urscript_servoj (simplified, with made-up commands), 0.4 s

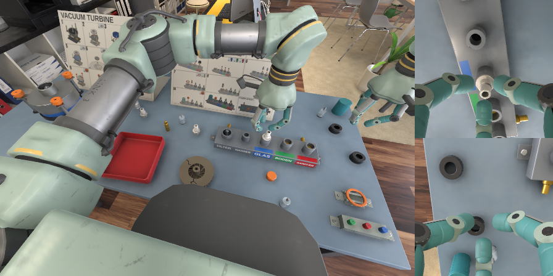R joints 99 49 -88 86 -127 122 113, 539 -328 133, 0 0 -100, 45 89 0, 23, tips 0 -20 146, 17 9 146, -17 9 146. L joints 98 4 -88 87 -119 113 64, 469 -64 114, -1 -1 -100, 95 31 -2, 23, tips 0 20 146, 17 -10 146, -17 -10 146. Torso joints 298. Base. Head 14 52. Camera 99 15 486, 59 15 -79, 25 -97 0
right: servoj([1.7338, 0.8504, -1.5416, 1.5083, -2.2130, 2.1371, 1.9679])
right: rq_move(214)
right: set_thumb([0.000, -0.020, 0.146])
right: set_index([0.017, 0.009, 0.146])
right: set_middle([-0.017, 0.009, 0.146])
left: servoj([1.7051, 0.0742, -1.5294, 1.5147, -2.0755, 1.9722, 1.1169])
left: rq_move(213)
left: set_thumb([0.000, 0.020, 0.146])
left: set_index([0.017, -0.010, 0.146])
left: set_middle([-0.017, -0.010, 0.146])
set_torso([0.298])
set_base([0.000, 0.000, 0.0000])
set_head([0.2503, 0.9082])

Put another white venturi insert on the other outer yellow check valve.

right: servoj([1.6975, 0.6427, -1.4873, 1.6493, -2.1921, 2.1280, 2.0825])
right: rq_move(212)
right: set_index([0.018, 0.010, 0.146])
right: set_middle([-0.017, 0.010, 0.146])
left: servoj([1.7568, 0.4129, -1.5345, 1.7220, -2.0481, 2.0168, 0.9666])
left: rq_move(212)
left: set_thumb([0.000, 0.019, 0.146])
set_base([0.000, 0.000, -0.0001])
